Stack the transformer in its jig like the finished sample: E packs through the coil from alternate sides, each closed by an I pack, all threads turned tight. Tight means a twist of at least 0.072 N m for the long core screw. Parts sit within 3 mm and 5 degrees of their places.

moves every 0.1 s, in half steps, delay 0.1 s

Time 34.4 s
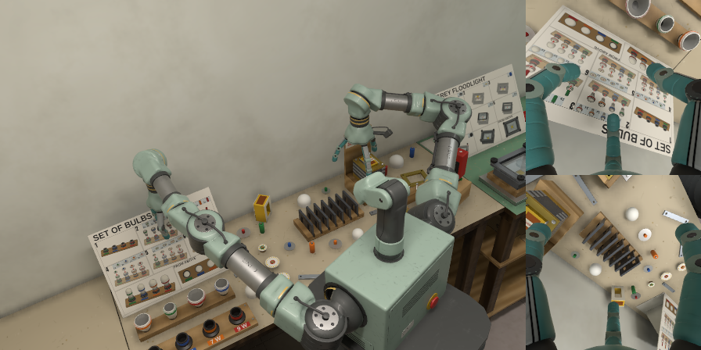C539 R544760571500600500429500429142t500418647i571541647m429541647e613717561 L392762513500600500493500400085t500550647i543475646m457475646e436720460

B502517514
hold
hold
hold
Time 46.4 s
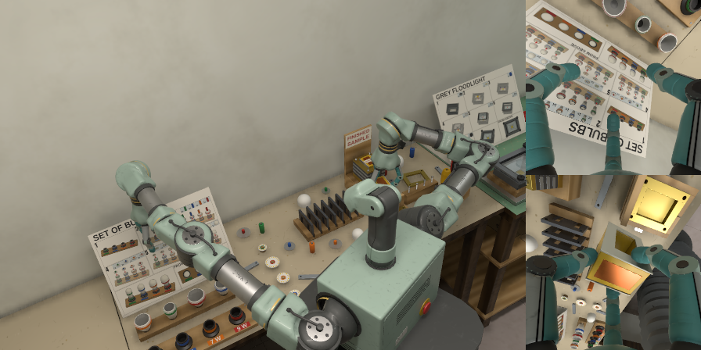C539 R575784569491600503529506404046t500471645i527516645m471516646e642754540 L388762508500600500495500400085t500550647i543475646m457475646e432721455

R585534475498484496500e555532431
R549558485500490497500t499524489m542480473e537520447
R524568492e525512463
R510560495e513514477
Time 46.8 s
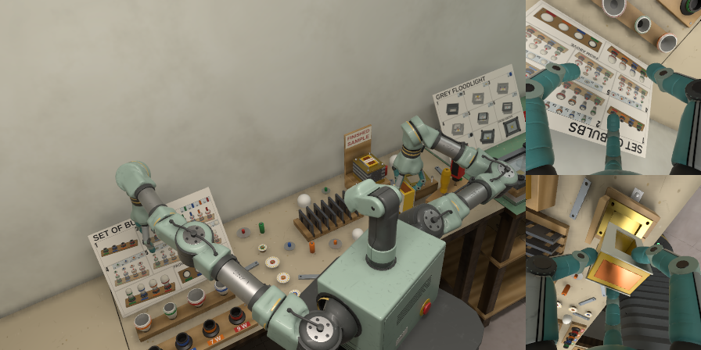C539 R588791565491600502537505407046t500471645i527516645m471516646e649759530 L388762508500600500495500400085t500550647i543475646m457475646e432721455

R504542496
hold
hold
hold
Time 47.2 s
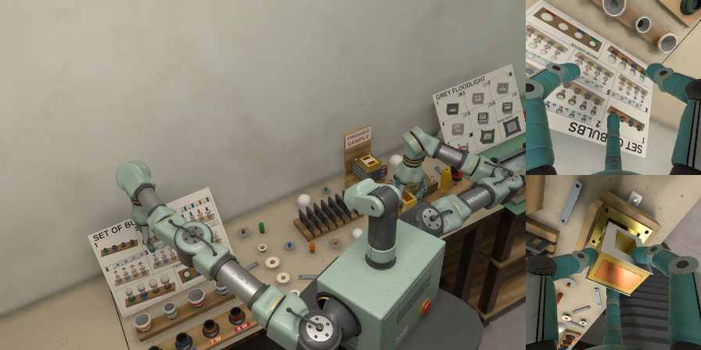C539 R589798565492600502538505408046t500471645i527516645m471516646e650761528 L388762508500600500495500400085t500550647i543475646m457475646e432721455

hold
Rt499524490i462485479m542481473
hold
R500492497t499523490i462486479
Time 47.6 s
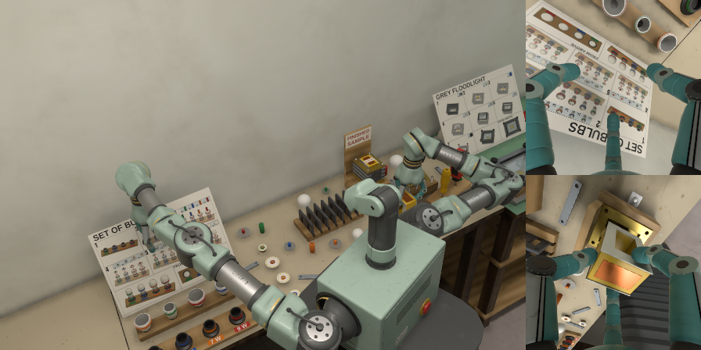C539 R589798565492600502538505408046t500471645i527517646m472516646e650761528 L388762508500600500495500400085t500550647i543475646m457475646e432721455

R499494499
R497494500
hold
hold
Rt499523490m542481472
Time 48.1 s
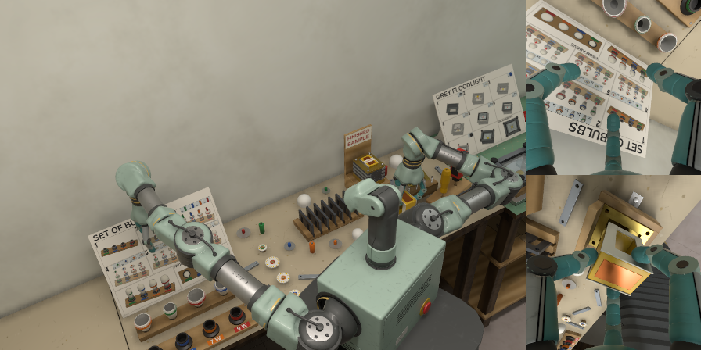C539 R588799565492600502538505408046t500471645i527517646m472516646e650761528 L388762508500600500495500400085t500550647i543475646m457475646e432721455

Rt499522490
Rt499522490
Rt499522490i462486479
R500494497499500499500t499522490
R500496497t499522490
R500500497499498499500t499522490
R501502499499496499500t499522491i462487479
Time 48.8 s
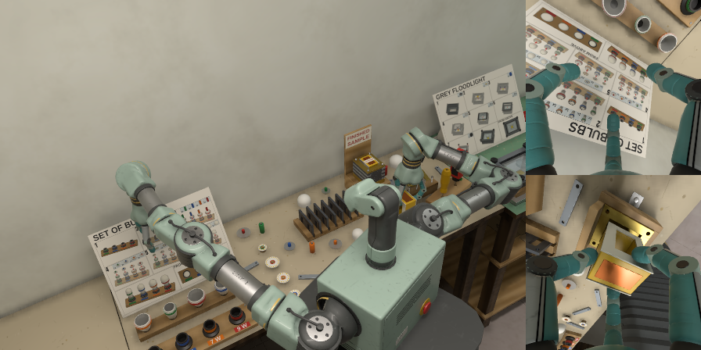C539 R588799566492600501538504408046t500471645i527517646m472516646e650761528 L388762508500600500495500400085t500550647i543475646m457475646e432721455

R501506499t499522491
R501506499497496500500t499521491
R500506497t499521491
R500506497t498521491
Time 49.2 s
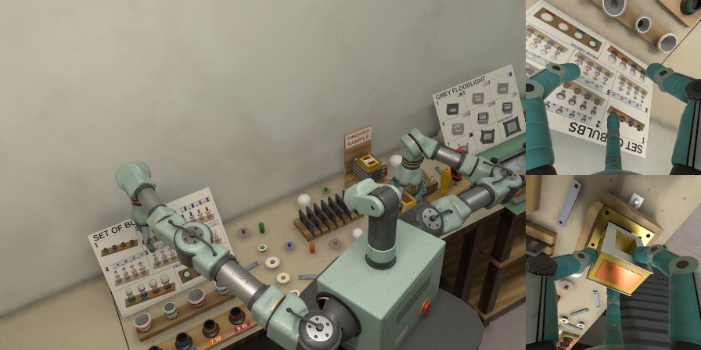C539 R588801566492600500540503408046t500471645i527517646m472516646e650761528 L388762508500600500495500400085t500550647i543475646m457475646e432721455

R500506497t498521491
R500508497t498521491m542482472
R500506497t498521491
R500506497t498521491
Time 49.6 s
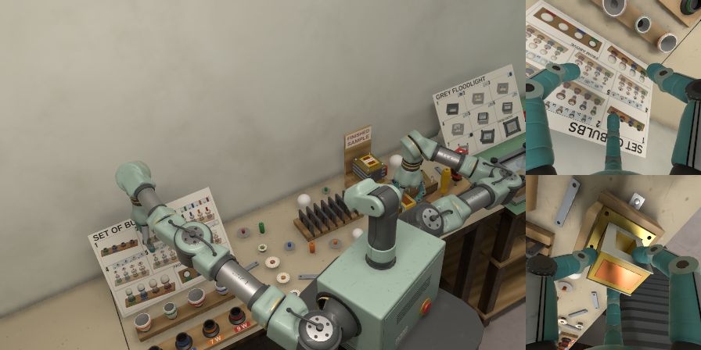C539 R588803566492600500540503408046t500471645i527517646m472516646e650761528 L388762508500600500495500400085t500550647i543475646m457475646e432721455

R500506497t498521491i462488479
R501506496t498521491
R501504496t498521492
Rt498520492
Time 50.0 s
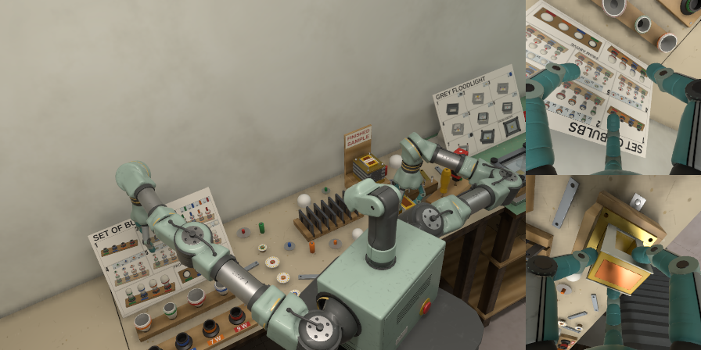C539 R588805566492600500540503408046t500471645i527517646m472517646e650762528 L388762508500600500495500400085t500550647i543475646m457475646e432721455

Rt498520492
Rt498520491
R500494497t498520491
Rt498520492m543482472
Rt498520492
Rt498520492
R500498497t499515494i471487486m533484481
Rt500505498i489497497m513495496
Rt500499500i500501500m499500500
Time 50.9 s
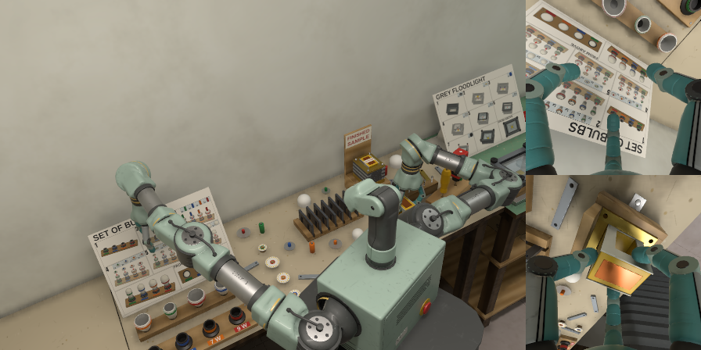C539 R588806566492600500540503408048t500471645i528517646m471517646e650762527 L388762508500600500495500400085t500550647i543475646m457475646e432721455

Rt500498500i502501500m499501500
Rt500497500i502502500m498501500
Rt500496500i503502500m498502500
Rt500492501i506504501m495503500
Rt500492501
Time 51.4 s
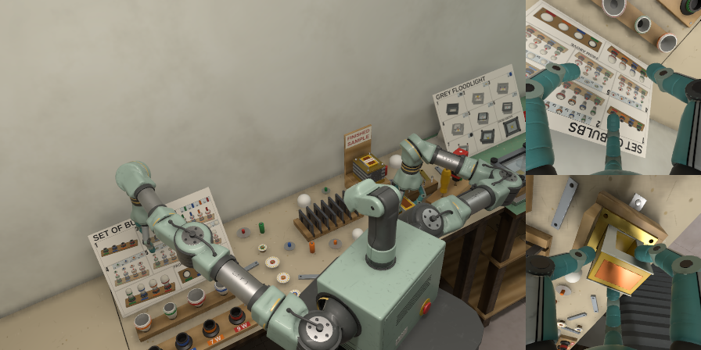C539 R588806566492600500540503408056t500467646i531519646m468519647e650762528 L388762508500600500495500400085t500550647i543475646m457475646e432721455

Ri503501500m497501500
hold
Rt500496500
hold
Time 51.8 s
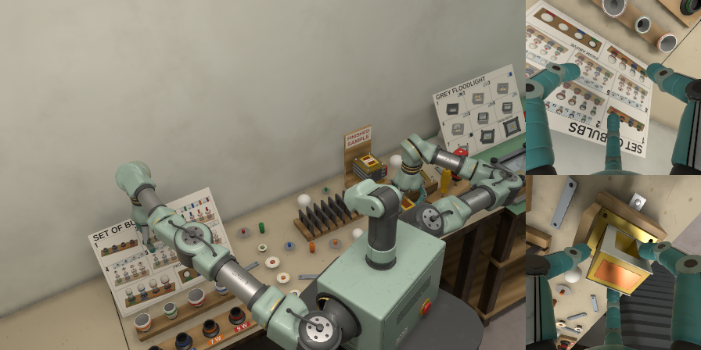C539 R588806566492600500540503408064t500461646i535521646m464520647e650762527 L388762508500600500495500400085t500550647i543475646m457475646e432721455

Rt500495501
hold
R500494497t500494501
R500484497
R499474499t500494501
R499464499
R500462497t500502500e494490513
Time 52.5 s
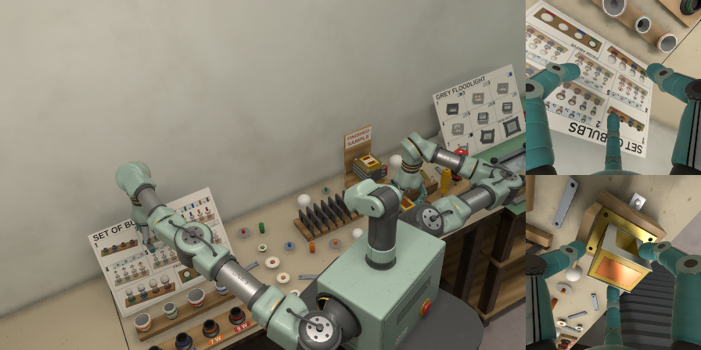C539 R588803566492600500540503408068t500456647i535521646m464520647e650761528 L388762508500600500495500400085t500550647i543475646m457475646e432721455

R501470496
hold
hold
Rt500501500
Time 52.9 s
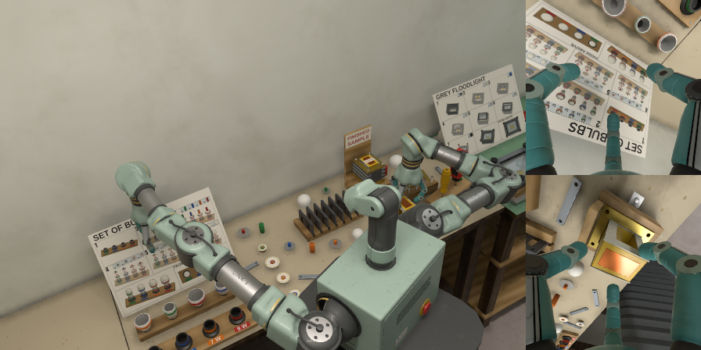C539 R588800566492600500540503408066t500458647i535521646m464520647e650760529 L388762508500600500495500400085t500550647i543475646m457475646e433721456

hold
hold
R500484497t500509500i493496500m507496500
R500468497501498499500t500513500i490494500m511494500
R490438499501492499500t500513500i490494500m511494500
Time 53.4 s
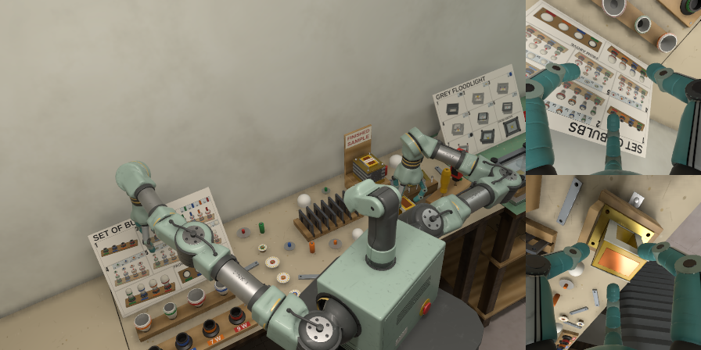C539 R588798566492600500540503409049t500468647i528517646m471516647e650760529 L388762508500600500495500400085t500550647i543475646m457475646e433721456

R476412503501480499500t500508500i490494500m511494500
R449388508500458497500t500506500i496497500m505498500
R421376515500436497500t500504500i496497500m504498500
R395376520501414496500t500504499i498498499m503498499
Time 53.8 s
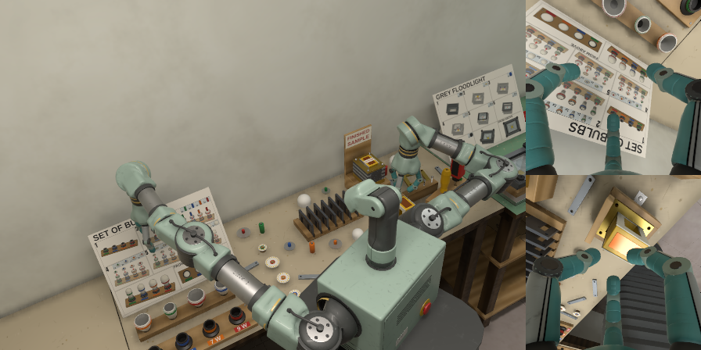C539 R581782568494600499559503419033t500476647i522513646m479513647e645751537 L388762508500600500495500400085t500550647i543475646m457475646e433721456

R379384525501402496500t500508497i491495497m510494496
R371408526501394496500t500501500i499499500m501499500
R368436526503392497500t500498501e380410580
R367462524503390497500
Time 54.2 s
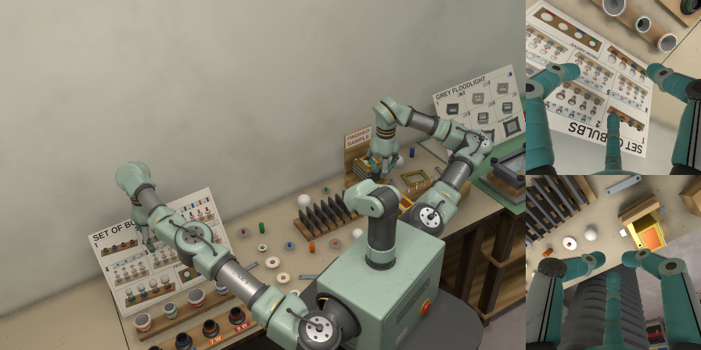C539 R564770572497600497589501455026t500479646i519511646m482510646e628736552 L388762508500600500495500400085t500550647i543475646m457475646e433721456

R368480526504390498500i501501501
R369490524504392498500
R371496526506392500500
R374498526504394501500
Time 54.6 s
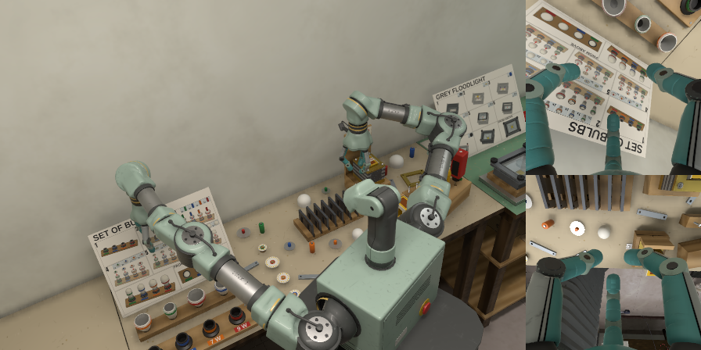C539 R545768576500600498599500510030t500477647i520512647m481511646e611726560 L388762508500600500495500400085t500550647i543475646m457475646e432721455

R381498524504400501500
R402498519504418501500
R427496512504440501500
R458496505501464501500
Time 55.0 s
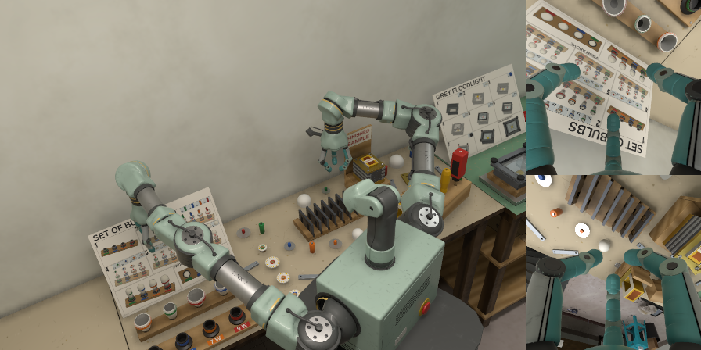C539 R527768580501600500583500556030t500477647i520512647m481511646e596721564 L388762508500600500495500400085t500550647i543475646m457475646e432721455

R480496501501482501500
hold
hold
hold
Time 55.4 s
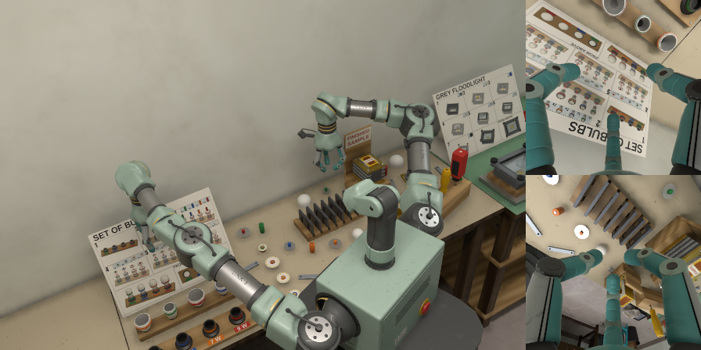C539 R526768580500600500580500561030t500477647i520512647m481511647e594721564 L388762508500600500495500400085t500550647i543475646m457475646e432720455

hold
B499498498
B497491493
B493480486
B488469479
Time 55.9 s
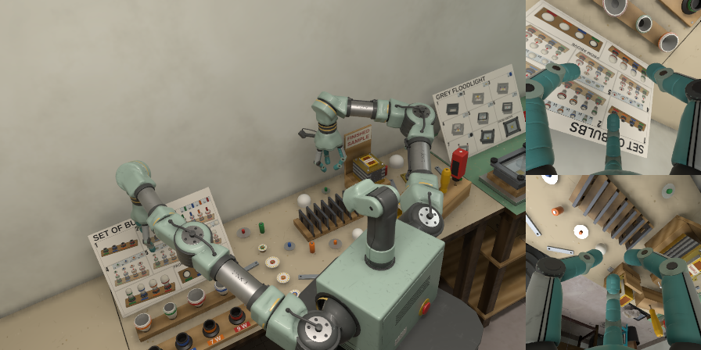C539 R528767581501600500580499560030t500477647i520512647m481511647e599721565 L389763510501600500494500400085t500550647i543475646m457475646e436720459

B484459472
B481451466
B478444462
B476440459
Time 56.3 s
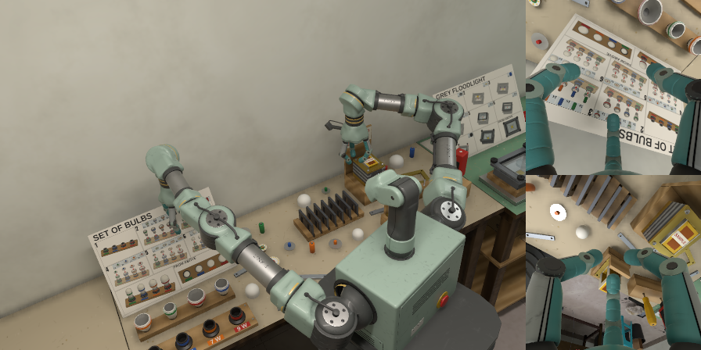C539 R559768590500600500585500553030t500477647i520512647m481511646e630721568 L414762531500600500485500401085t500550647i543475646m457475646e457720477

B475437456
B474437455
B474438456
B476441459
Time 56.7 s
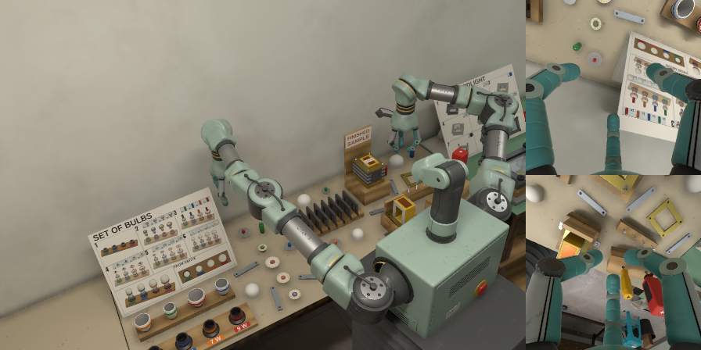C539 R603768598500600500591500542030t500477647i520512647m481511646e671721567 L453762557500600500474500404085t500550647i543475646m457475646e489720498

B479446462
B482453467
B485461473
B489471480
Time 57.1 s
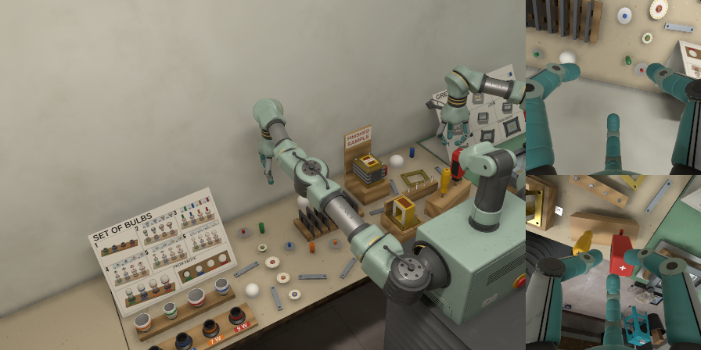C539 R641768600500600500595500532030t500477647i520512647m481511646e702721563 L487762575500600500464500407085t500550647i543475646m457475646e515721512

B493482488
hold
hold
hold
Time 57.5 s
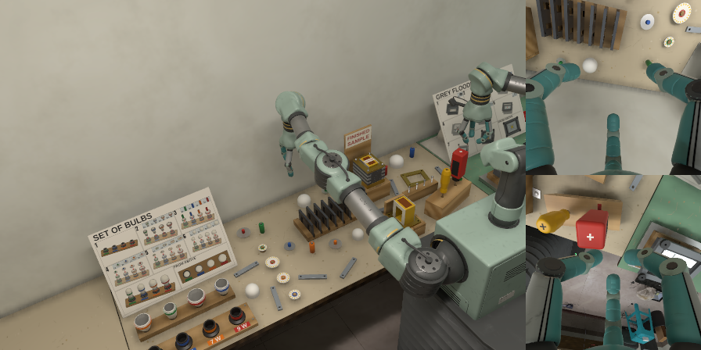C539 R652768600500600500596500530030t500477647i520512647m481511646e709720562 L498762579500600500461500408085t500550647i543475646m457475646e521721514

hold
hold
hold
hold
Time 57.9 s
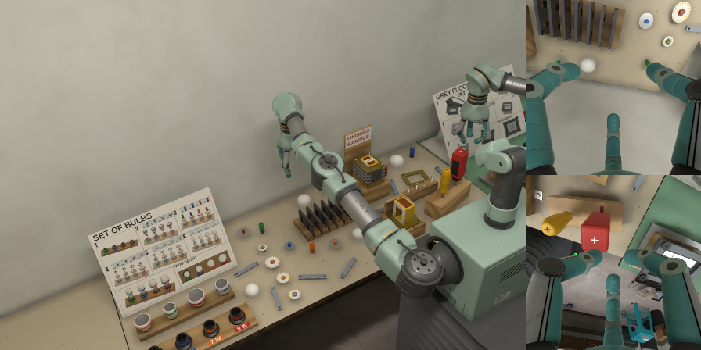C539 R651768600500600500596500530030t500477647i520512647m481511646e710721562 L497762579500600500461500408085t500550647i543475646m457475646e521720515

hold
hold
hold
hold
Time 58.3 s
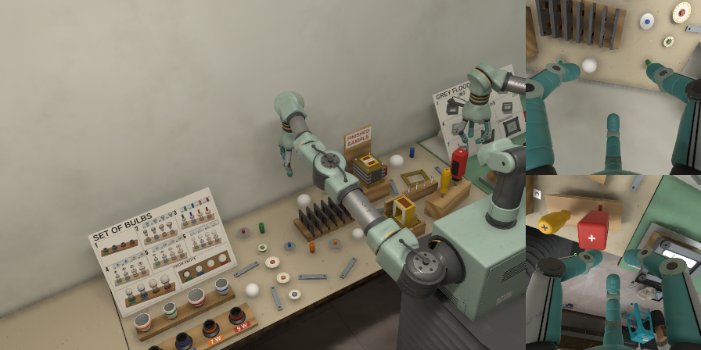C539 R651768600500600500596500530030t500477647i520512647m481511647e710721562 L497762579500600500461500408085t500550647i543475646m457475646e521721515

hold
Lt500501500
L502494491t500509500i508496500m492496500
L501494490t500517500i515491500m485491500
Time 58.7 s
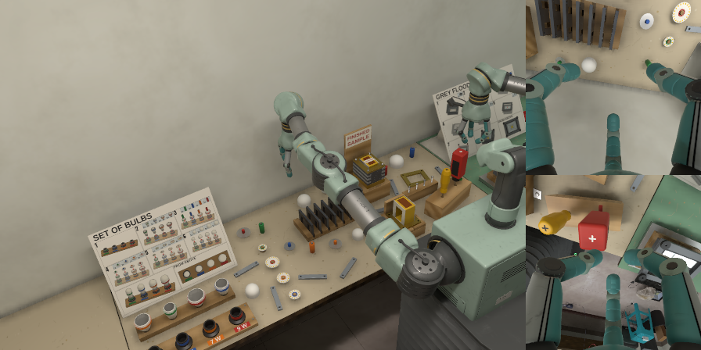C539 R652768600500600500596500530030t500477647i520512647m481511646e710721562 L497762579500600500461500408085t500551647i544475646m456475646e521720515

L502514489499504501500t500517500i516491500m484491500
L502544486494510503500t500511500
L503582479485524508500
L504606474474540514500
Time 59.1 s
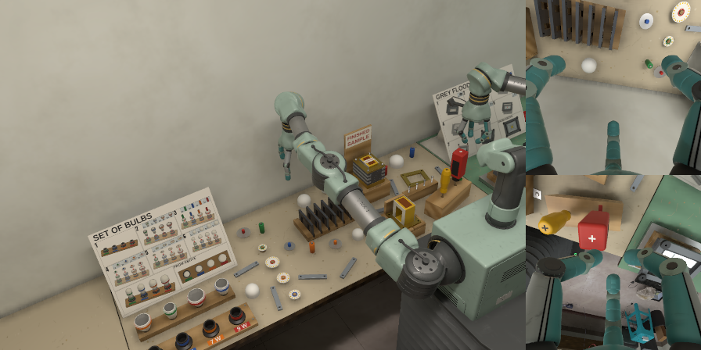C539 R652768600500600500596500530030t500477647i520512647m481511647e710721562 L497765579499600498459498409122t500569647i560466646m440466646e518723514

L507622469466556523500
L511628464459568530500
L512632460459574536500e489562503
L511632458461576540500e487556496
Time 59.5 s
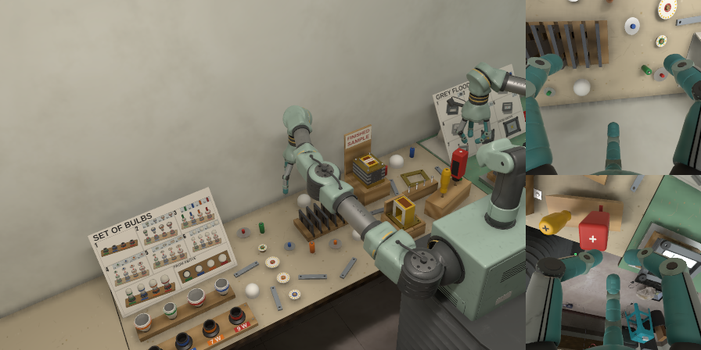C539 R651768600500600500596500530030t500477647i520512647m481511646e710721562 L498785574481596482434474430124t500570647i560465646m440465646e516733514

L510630460469566537500e487550496
L507620466477554531500e490558499
L506598476485536522500e499552501
L502572486
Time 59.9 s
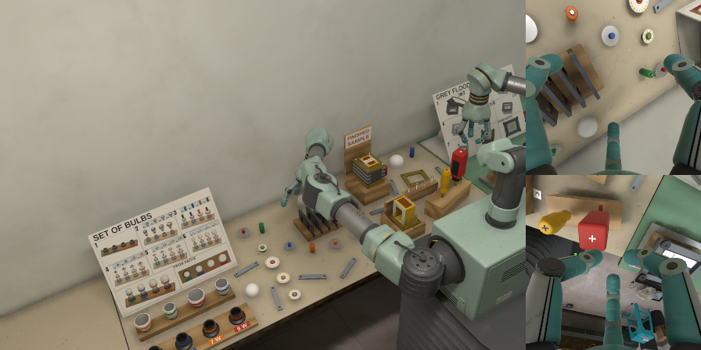C539 R651768600500600500596500530030t500477647i520512647m481511647e710721562 L498802570460589477423454456124t500570647i560465646m440465646e513740513

L501542493
hold
L501506496500502500500
hold
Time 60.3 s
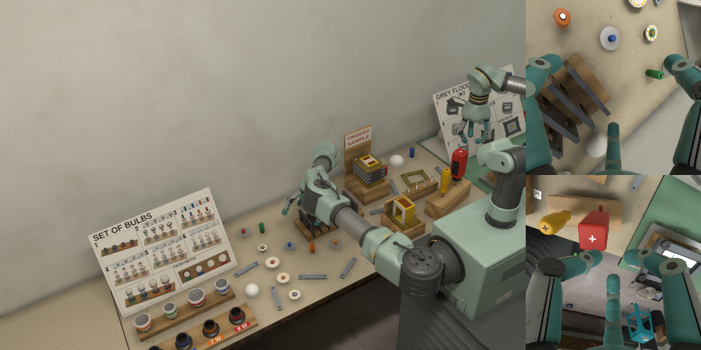C539 R651768600500600500596500530030t500477647i520512647m481511647e710721562 L498809569455587478423450462124t500570647i560465646m440465646e513743513

hold
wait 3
L498496496
L498494493
hold
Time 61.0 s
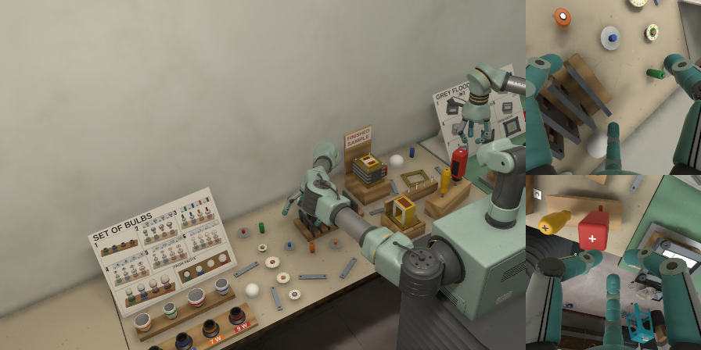C539 R651768600500600500596500530030t500477647i520512647m481511646e710721562 L498809569455587478422450462124t500570647i560465646m440465646e513743513

hold
hold
hold
Lt500505501i499500500m501500500
Lt500513496
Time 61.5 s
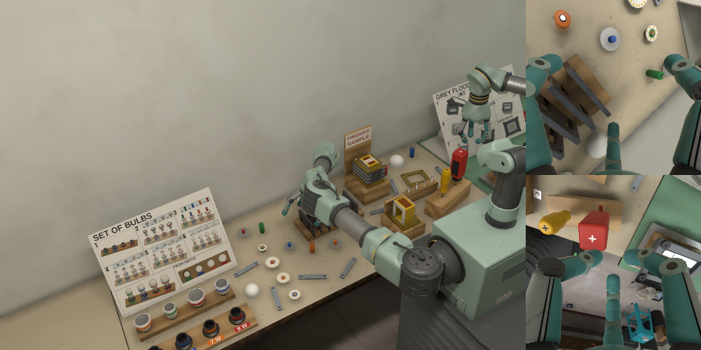C539 R651768600500600500596500530030t500477647i520512647m481511646e710721562 L498809568455587478422450462124t500571647i560465646m440465646e513743513

Lt500523490
Lt500525487
Lt500517491
Lt500510494
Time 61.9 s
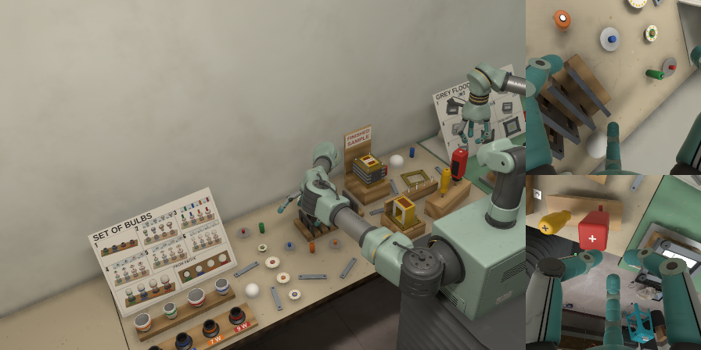C539 R651768600500600500596500530030t500477647i520512647m481511646e710721562 L498809568455587478422450462142t500598635i560465646m440465646e513743513

Lt500510493
Lt500510493
Lt500509494
hold
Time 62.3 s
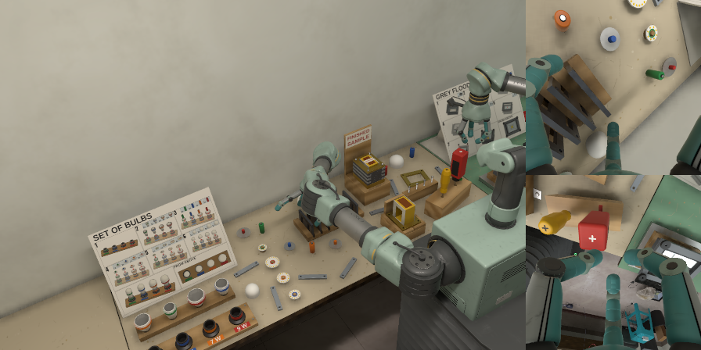C539 R651768600500600500596500530030t500477647i520512647m481511646e710721562 L498809568455587478422450462142t500610628i560465646m440465646e513743513

hold
L496512499
L492526503
L492540503
L493544502e519532512
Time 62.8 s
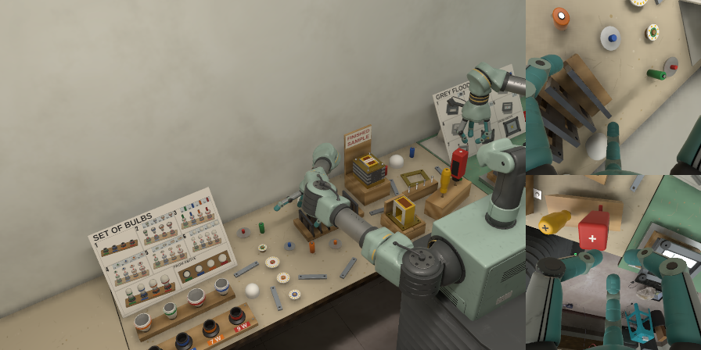C539 R651768600500600500596500530030t500477647i520512647m481511646e710721562 L498812569455587478422450462142t500612626i560465646m440465646e514745513

L497536497e516520512
hold
hold
hold
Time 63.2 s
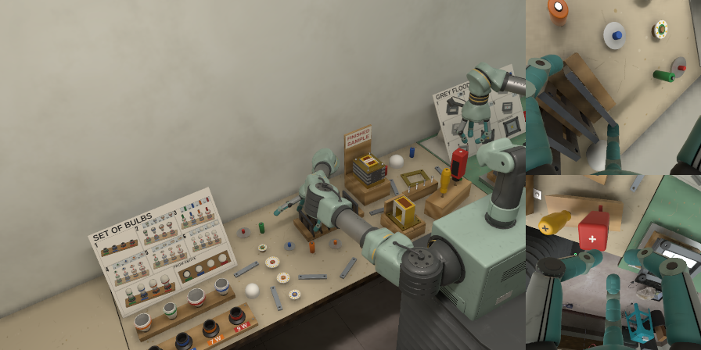C539 R651768600500600500596500530030t500477647i520512647m481511646e710721562 L497817569455586478422450462142t500612626i560465646m440465646e515747514

hold
hold
Li485509501m515509501
Li480512502m520512502
Li480512501m520512501
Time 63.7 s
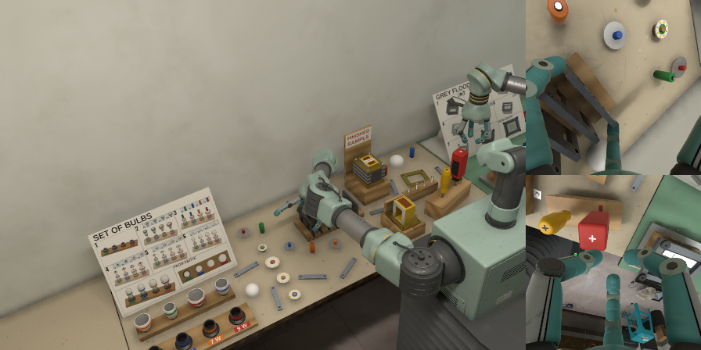C539 R651768600500600500596500530030t500477647i520512647m481511646e710721562 L497817569455587478422450462140t500612626i554471647m446470647e515747514

Li479510500m521510500
hold
Li479507499m521507499
Li479506499
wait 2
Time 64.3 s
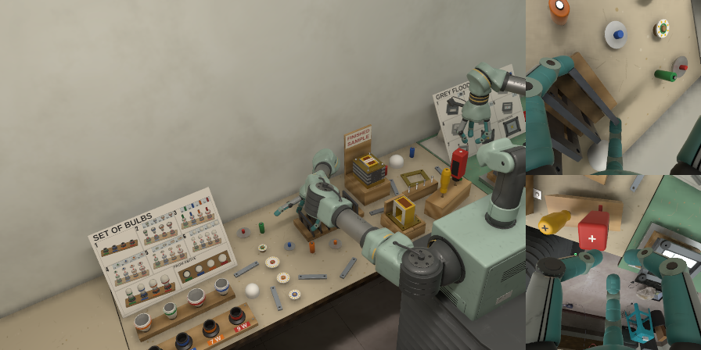C539 R651768600500600500596500530030t500477647i520512647m481511646e710721562 L498817569455587478422450462138t500612626i553474648m446473648e515747514

R498486496 L497482494
R498480496 L497466494
R499484501 L497436494
R496502513 L501408496500502500500
R492536541 L515386489500514500500
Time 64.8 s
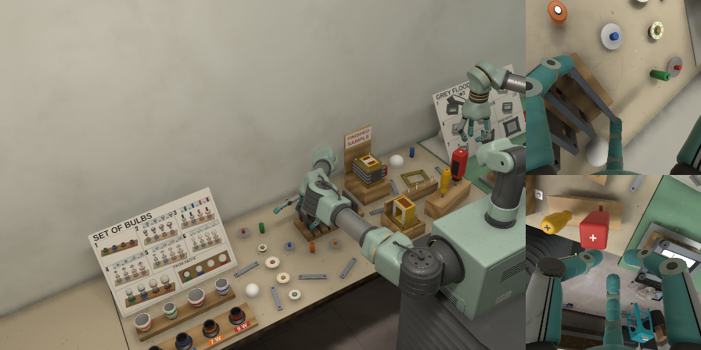C539 R651766601500600500595500530030t500477647i520512647m481511647e709720562 L497810569455587478422450462138t500612626i553474648m447474647e514742513

R487568577 L533376482500532500500
R481594607 L555386469499556499500
R477608626500502500500 L575404460499576499500
R478618616 L590434452496592499500
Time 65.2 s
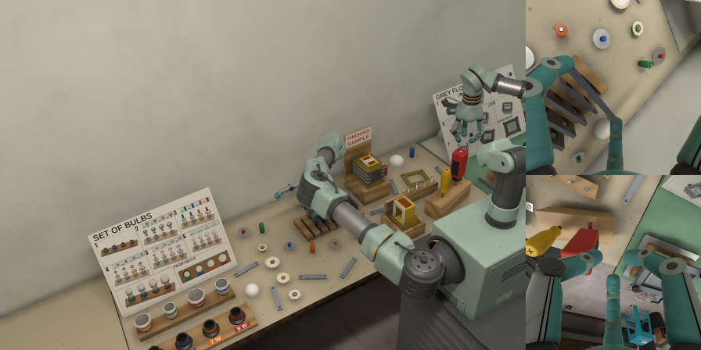C539 R649778615500600499596500529030t500477647i520512647m480511647e701725568 L503794566451586489416450481137t500612626i553475648m446474647e508728508

R483624593 L600458447497604500500
R490628558 L607478446497610500500
R494630530 L609488448497614500500
R498630511 L611494452496614499500
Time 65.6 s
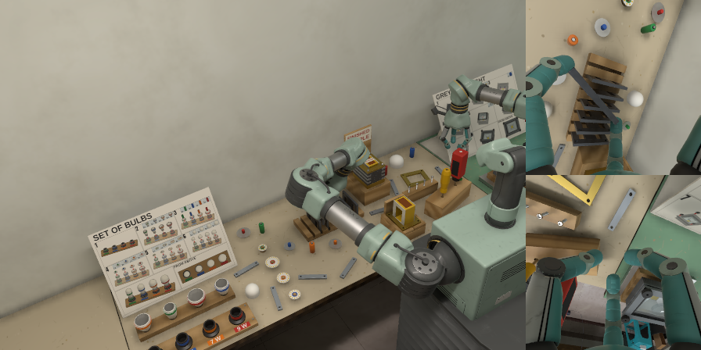C539 R647797627500600499596500529030t500477647i520512647m480511647e692734573 L519789560451586515419449529137t500612626i553475648m447474647e502722500

R499630501 L611494458496614502500
R500626497 L609496464496614502500
R498622496 L611496471497616500500
R500600497 L608496477497616500500
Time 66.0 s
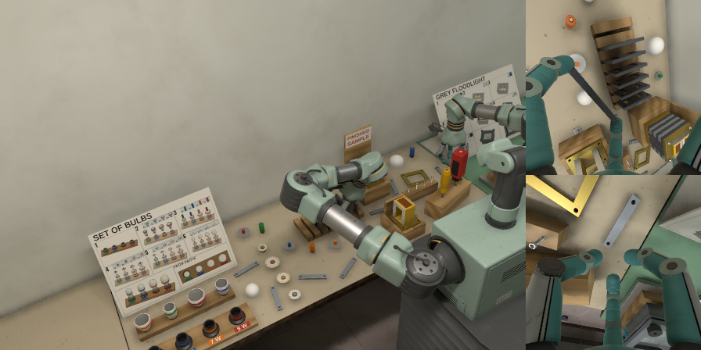C539 R647817627500600499596500529030t500477647i520512647m480511647e691745574 L536789556467586538450449570137t500612626i553475648m447474647e498721495

R498576496 L610498484499616501500
R498544496 L609496491499616501500
L609496496500616503500
R500506497 L611496503500616503500
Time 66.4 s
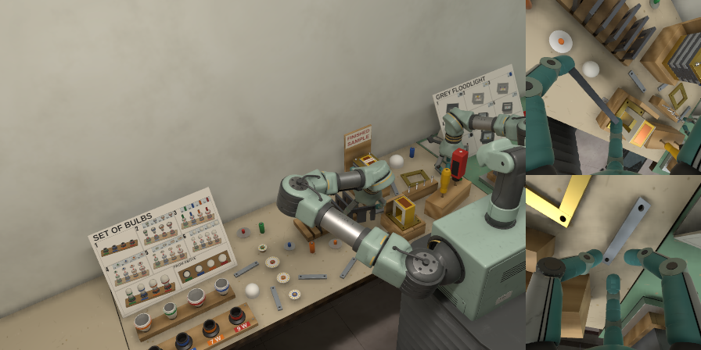C539 R647827627500600500596500529030t500477647i520512647m480511647e690751574 L553789554493587550500450587137t500612626i553475648m446474647e496723494

L611496509501616501500
L611496515501616501500
L611496520503614500500
L606498524503610500500
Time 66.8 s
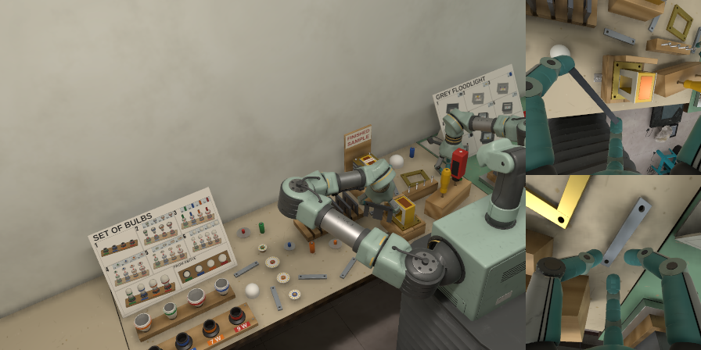C539 R647827627500600500596500529030t500477647i520512647m480511647e690751574 L571789556521587545550451571137t500612626i553475648m446474647e498726496

L600506524503602500500
L580526519503582500500
L557548514503558500500
L533558506501534499500e523542529
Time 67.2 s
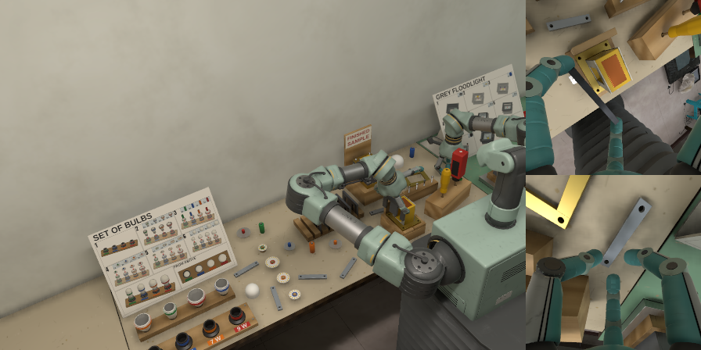C539 R647827628500600500596500529030t500477647i520512647m480511647e690751574 L585792560539587531577451540137t500612626i553475648m446475647e503730503

L514554502
L506542500
L503532503
L501524501
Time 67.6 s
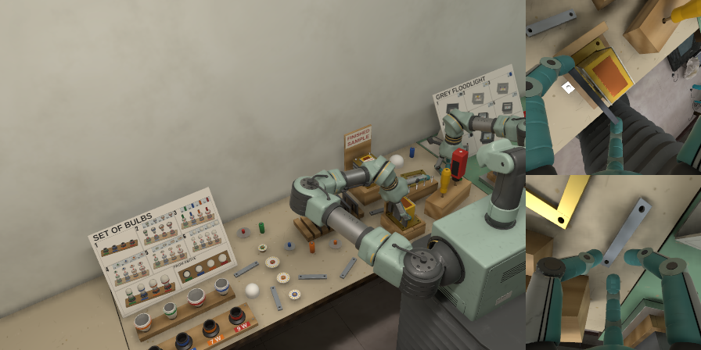C539 R647827627500600500596500529030t500477647i520512647m480511647e690751574 L587800560542586529580450534137t500612626i553475648m446475647e505735505

L494520497
L481514491
L468510484
L457512482494500497500
